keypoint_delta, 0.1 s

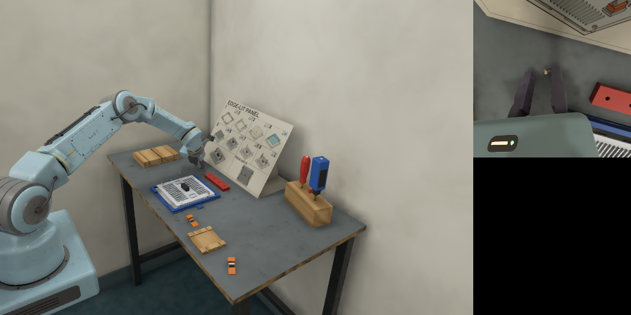R -124 658 1300, 21 89 41, 88 1 -47, 26. Base. Camera 1481, 2 43 90, 100 -4 0

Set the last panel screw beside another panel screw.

R499509503501500500501500500 B500500500
